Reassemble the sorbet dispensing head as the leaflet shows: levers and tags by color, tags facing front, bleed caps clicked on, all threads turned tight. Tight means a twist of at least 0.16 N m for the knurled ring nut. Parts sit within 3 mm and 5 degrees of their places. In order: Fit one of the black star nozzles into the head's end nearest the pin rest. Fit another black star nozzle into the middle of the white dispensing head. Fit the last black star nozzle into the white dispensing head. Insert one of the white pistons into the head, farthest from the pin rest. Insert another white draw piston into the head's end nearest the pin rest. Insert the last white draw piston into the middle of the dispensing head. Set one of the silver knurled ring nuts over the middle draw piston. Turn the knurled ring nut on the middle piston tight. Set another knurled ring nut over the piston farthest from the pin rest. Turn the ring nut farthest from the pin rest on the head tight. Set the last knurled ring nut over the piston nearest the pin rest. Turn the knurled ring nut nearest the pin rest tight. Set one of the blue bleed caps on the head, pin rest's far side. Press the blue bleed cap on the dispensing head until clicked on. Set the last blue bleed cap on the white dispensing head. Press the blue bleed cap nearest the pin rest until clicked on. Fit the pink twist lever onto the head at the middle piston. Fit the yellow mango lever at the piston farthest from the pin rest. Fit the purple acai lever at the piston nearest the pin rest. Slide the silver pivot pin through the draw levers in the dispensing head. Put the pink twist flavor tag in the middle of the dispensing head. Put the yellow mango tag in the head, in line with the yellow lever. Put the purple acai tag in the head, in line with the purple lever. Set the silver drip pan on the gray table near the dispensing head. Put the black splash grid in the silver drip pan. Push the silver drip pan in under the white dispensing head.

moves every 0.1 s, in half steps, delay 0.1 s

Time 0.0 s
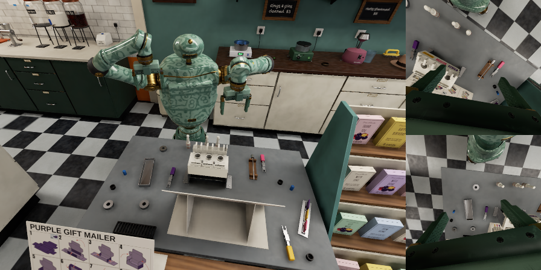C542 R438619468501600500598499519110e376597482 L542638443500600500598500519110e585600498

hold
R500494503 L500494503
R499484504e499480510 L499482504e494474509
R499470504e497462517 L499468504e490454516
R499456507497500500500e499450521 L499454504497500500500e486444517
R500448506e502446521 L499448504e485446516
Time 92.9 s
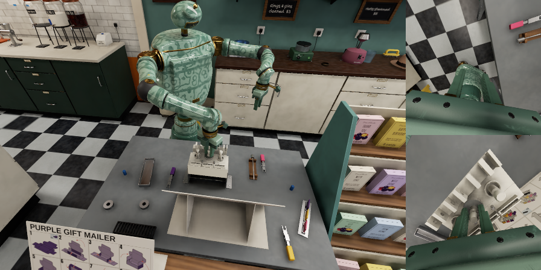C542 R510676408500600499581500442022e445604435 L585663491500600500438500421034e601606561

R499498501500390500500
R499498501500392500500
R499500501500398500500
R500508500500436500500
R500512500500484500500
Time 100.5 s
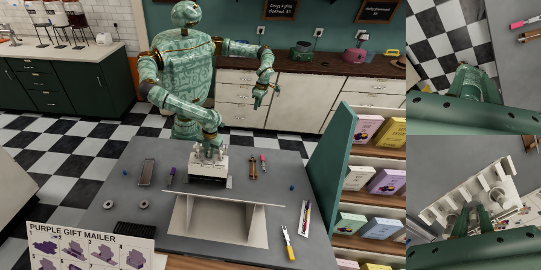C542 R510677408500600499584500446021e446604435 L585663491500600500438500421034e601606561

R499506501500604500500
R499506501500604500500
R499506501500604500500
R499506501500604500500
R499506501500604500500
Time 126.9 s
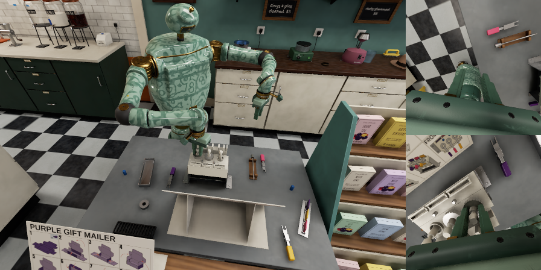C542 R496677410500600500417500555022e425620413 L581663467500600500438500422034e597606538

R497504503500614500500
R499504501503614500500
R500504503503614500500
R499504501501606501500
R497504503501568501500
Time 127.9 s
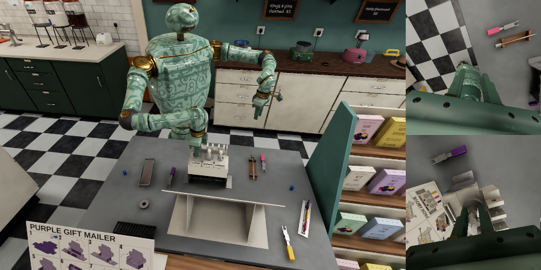C542 R496677410500600499523501597022e425628415 L581663467500600500438500422034e597606538

R499490501500458500500
R500494500500414500500
R500498500500394500500
R500500500500390500500
R500498500501390499500
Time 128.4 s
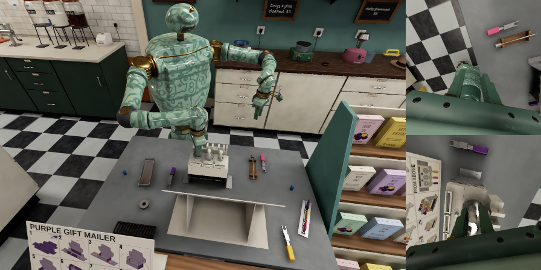C542 R496676410500600500462500593021e425624414 L581663467500600500438500422034e597606538

R499498501501388499500
R497500500499388499500
R499500499499390499500
R500498500500390500500
R500498500500388500500
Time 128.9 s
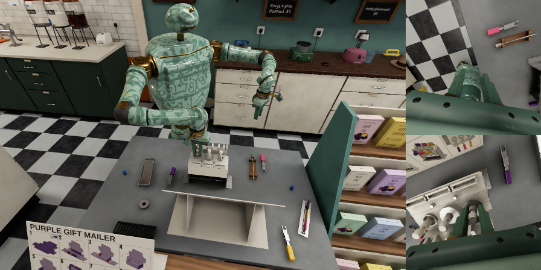C542 R496676410500600500401500516021e424617413 L581663467500600500438500422034e597606538

R499498501500388500500
R499498501500390500500
R499500501499390499500
R500500500499390499500
R500498500500390500500
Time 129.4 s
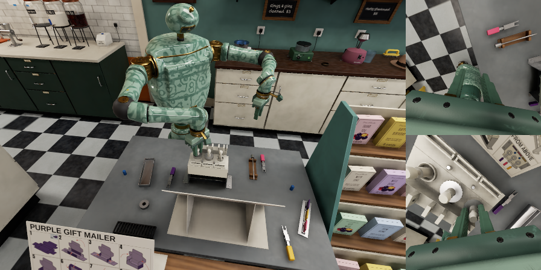C542 R496676410500600500436500423021e425611412 L581663467500600500438500422034e597606538

R500498500500388500500
R500498500500388500500
R499498501500388500500
R499500501500390500500
R499500501500390500500
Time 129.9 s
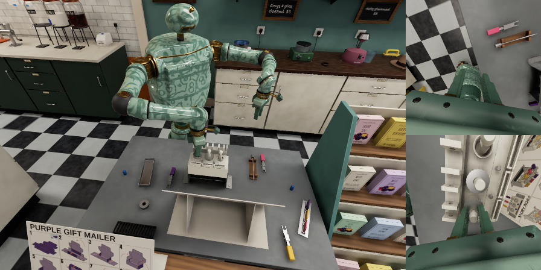C542 R496676410500600499533499406021e426606411 L581663467500600500438500422034e597606538

R500498500500390500500
R500498500500388500500
R500498500500388500500
R499500501501388501500
R499500501501390501500
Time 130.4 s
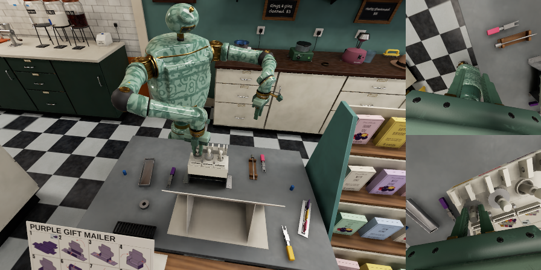C542 R496676410500600499598499480021e427601411 L581663467500600500438500422034e597606538

R499500501500390500500
R500498500500390500500
R500500500500396500500
R500506500500434500500
R499514501500484500500
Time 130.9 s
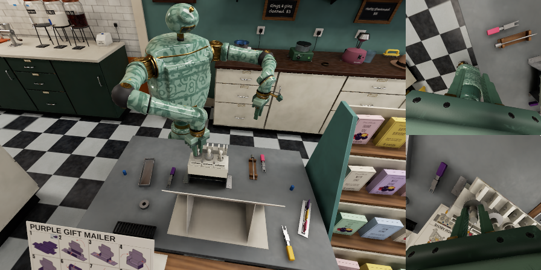C542 R496676410500600500572500569021e429597411 L581663467500600500438500422034e597606538

R499510501500542500500
R499506501500588500500
R499506501500608500500
R499506501500614500500
R499506501500614500500
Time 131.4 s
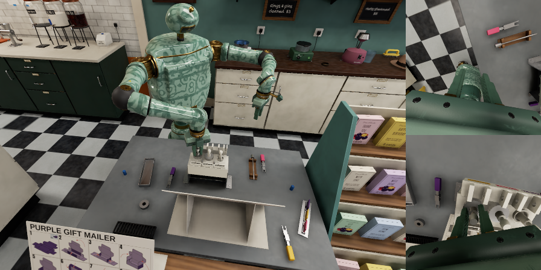C542 R496677410500600499598500518022e428599411 L581663467500600500438500422034e597606538

R499506501500614500500
R499506501500614500500
R499506501500614500500
R499506501500614500500
R499506501500614500500
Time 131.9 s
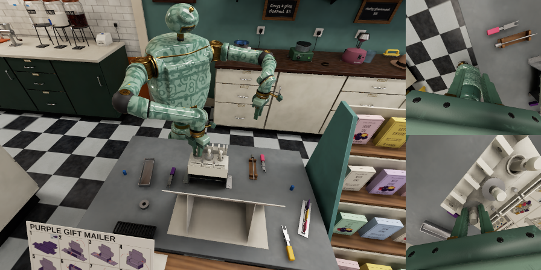C542 R496677410500600499566500425022e427603411 L581663467500600500438500422034e597606538

R499506501500614500500
R499506501500614500500
R500506503500614500500
R500506503500614500500
R500506503500614500500
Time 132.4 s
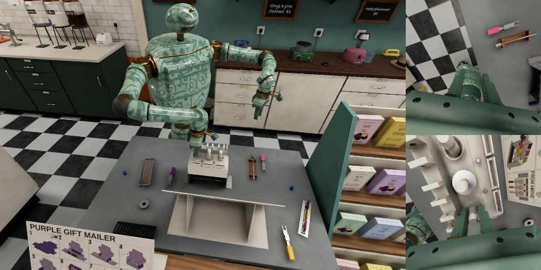C542 R496677410500600500470500405021e426609411 L581662467500600500438500422034e597606538

R499504501500614500500
R499504501500614500500
R499504501503614500500
R499504501503614500500e497534506
R499504501501614501500
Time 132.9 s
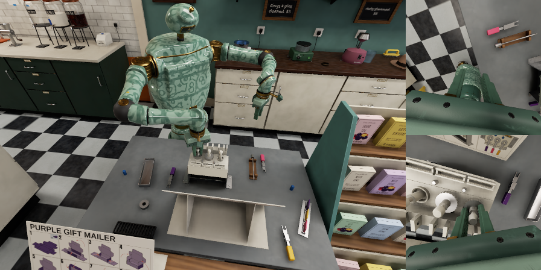C542 R496677410500600500403500476021e425614412 L581663467500600500438500422034e597606538

R500504503500614500500
R500504503500614500500
R499504501501614501500
R499504501503614500500
R500504503501614499500
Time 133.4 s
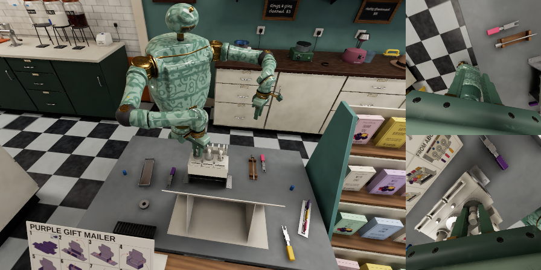C542 R496677410500600500429500571021e425621413 L581663467500600500438500422034e597606538

R499504501500614500500
R499504501501614501500
R500504503501608501500
R500504503501570501500
hold
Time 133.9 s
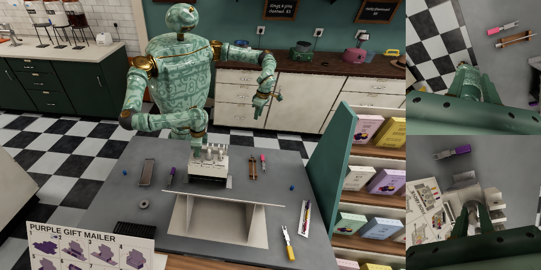C542 R496677410500600499519501598022e425628415 L581663467500600500438500422034e597606538

R497504503501506499500
hold
hold
R497498503
R497492503501494501500
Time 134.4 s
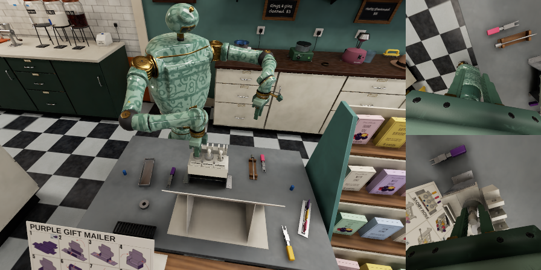C542 R496677410501600499524501597022e425629416 L581663467500600500438500422034e597606538

R500490500500456500500
R500494500500414500500
R500498500500394500500
R497500500500390500500
R497500500500388497500
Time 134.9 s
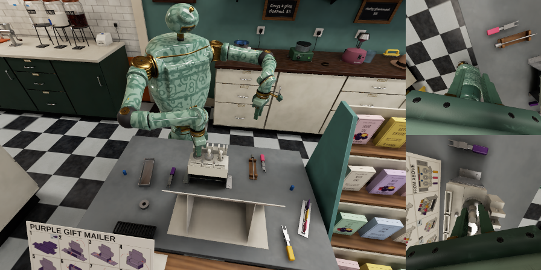C542 R496676410500600500462500593021e425625414 L581663467500600500438500422034e597606538

R499498501500388497500
R500498500500390500500
R500498500500390500500
R500498500500388500500
R499498501499390499500
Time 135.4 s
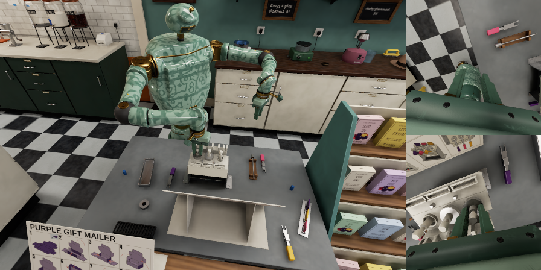C542 R496676410500600501401500515021e425618413 L581663467500600500438500422034e597606538

R499500501499390499500
R499500501500388500500
R500498500500390500500
R500498500500390500500
R499500501500390500500
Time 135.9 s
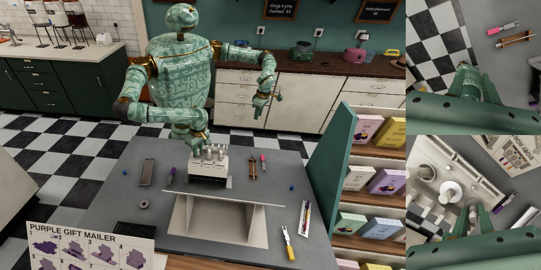C542 R496676410500600500436500423021e425612412 L581663467500600500438500422034e597606538

R500500500500390500500
R500498500500388500500
R499498501500390500500
R499498501501390499500
R500498500501390499500
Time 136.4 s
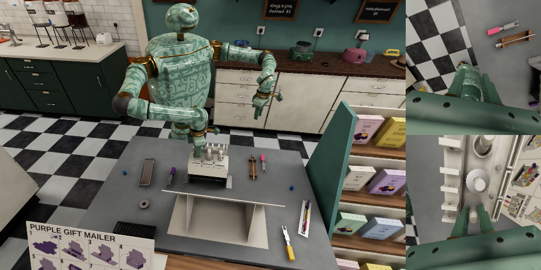C542 R496676410500600500532500405021e426606411 L581663467500600500438500422034e597606538

R500500500500388500500
R500500500500388500500
R499500501500388500500
R499498501500390500500
R500498500500390500500
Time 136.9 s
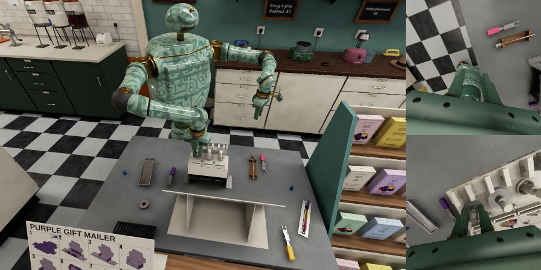C542 R496676410500600500598500479021e427601411 L581663467500600500438500422034e597606538

R500500500500396500500
R500506500500434500500
R499512501500484500500
R499510501500540500500
R499506501500582500500
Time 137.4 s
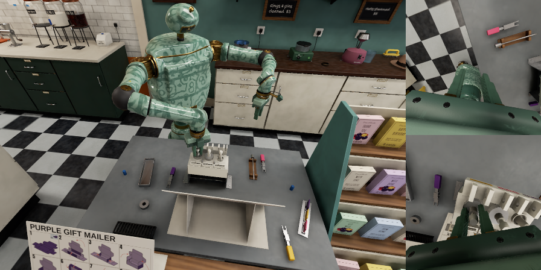C542 R496677410500600500595500532021e428599411 L581662467500600500438500422034e597606538

R499506501500602500500
R499506501500606500500
R499506501500608500500
R499506501500608500500
R499506501500608500500
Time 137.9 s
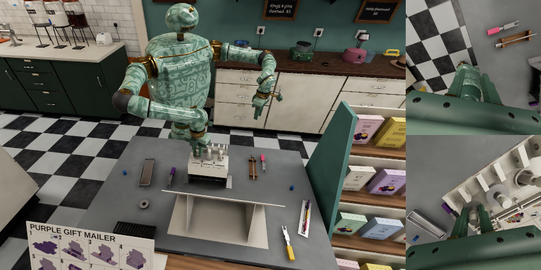C542 R496677410500600499583500444021e427603411 L581663467500600500438500422034e597606538

R499506501500608500500
R499506501500608500500
R500506503500606500500
R500506503500606500500
R500506503500608500500
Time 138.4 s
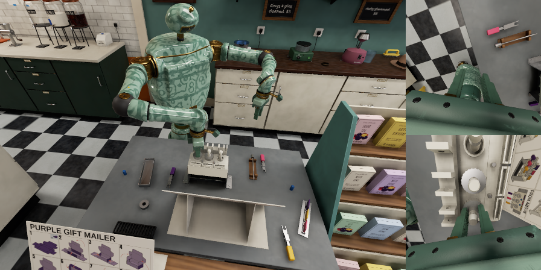C542 R496678410500600500501500400021e426607411 L581662467500600500438500422034e597606538

R500506503500608500500
R500506503500608500500
R500504503500608500500
R500504503501600501500
R500504500500564500500
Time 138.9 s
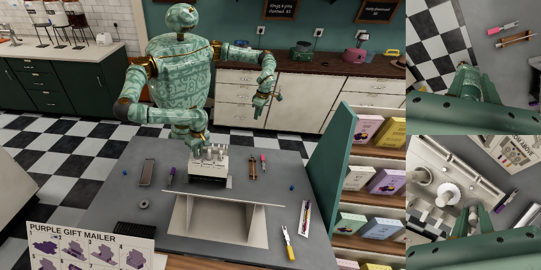C542 R496678410500600500418500442021e425613412 L581663467500600500438500422034e597606538

R500504500500526500500
hold
hold
R499498499
R497492500500502500526
R499490501
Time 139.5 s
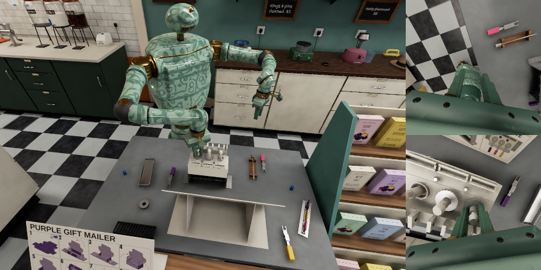C542 R496678410500600500409500459021e425614412 L581663467500600500438500422034e597606538

hold
hold
R500502500
R499514499
R499524499
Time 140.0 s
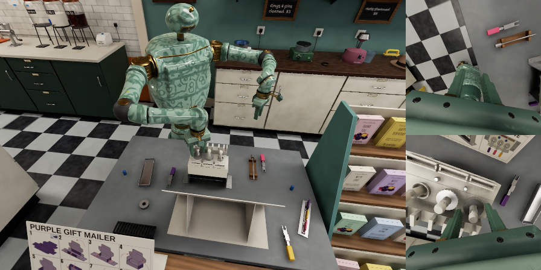C542 R496677410500600500409500460047e425614412 L581663467500600500438500422034e597606538

R500518500
R500506500
hold
R499500501500500500484
hold
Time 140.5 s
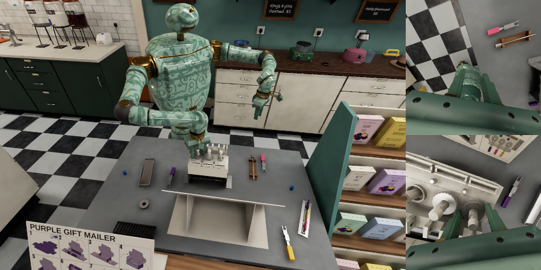C542 R496680410500600500409500460047e425616412 L581663467500600500438500422034e597606538

hold
hold
R499500501500506500500
R499500501500538500500
R499500501500572500500
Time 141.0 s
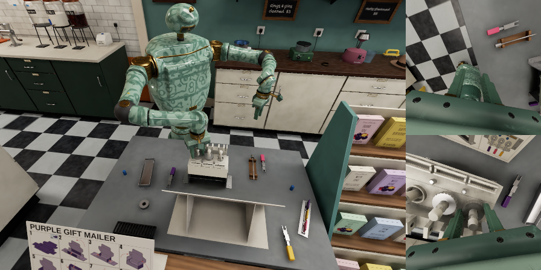C542 R496680410500600500407500464042e425616412 L581663467500600500438500422034e597606538

R499500501500588500500
R500500503500586500500
R500498503500556500500
hold
R499498499500506500500
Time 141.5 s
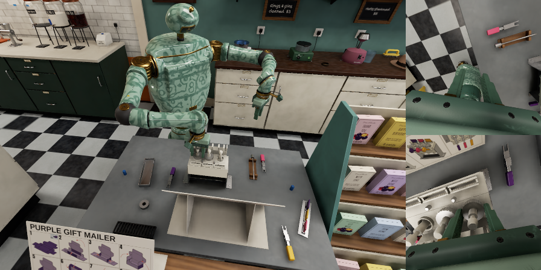C542 R496680410500600500403500524043e425620413 L581663467500600500438500422034e597606538

hold
R499498499500510500500
R499498499500546500500
R500498500500578500500
R500500503500558500500
